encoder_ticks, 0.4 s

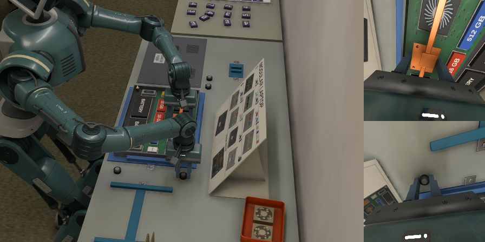R joints 83 41 -96 79 -94 79 -51, 538 -245 9, 1 -1 -100, -100 -1 -1, 24. L joints 77 11 -84 78 -104 90 157, 496 5 31, 2 0 -100, -100 -2 -2, 61. Torso joints 337. Base. Camera 658 -1420 1220, -8 76 -64, 99 12 2
2994,2510,961,2952,980,2949,1465,24,2927,2179,1091,2932,869,3071,3829,61,337,0,0,2048

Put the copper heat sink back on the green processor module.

2993,2510,961,2951,980,2948,1465,21,2929,2179,1091,2941,866,3072,3837,74,338,0,0,2048
